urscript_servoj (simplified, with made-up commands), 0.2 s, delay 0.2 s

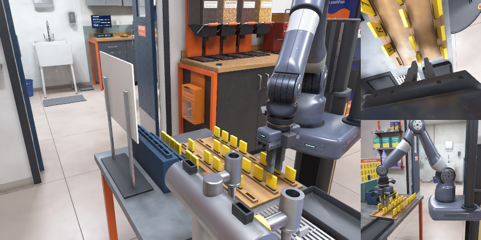R joints -14 37 98 0 45 -61, 459 101 884, 0 0 -100, -96 26 0, 20. Torso joints 501. Base. Camera 1112 414 1281, -65 -68 -35, -72 69 -1
servoj([-0.2469, 0.6425, 1.7104, -0.0013, 0.7893, -1.0572])
rq_move(209)
set_torso([0.501])
set_base([0.000, 0.000, 0.0000])

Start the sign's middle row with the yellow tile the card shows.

servoj([-0.2460, 0.6708, 1.6971, -0.0014, 0.7746, -1.0584])
set_base([0.000, 0.000, -0.0004])
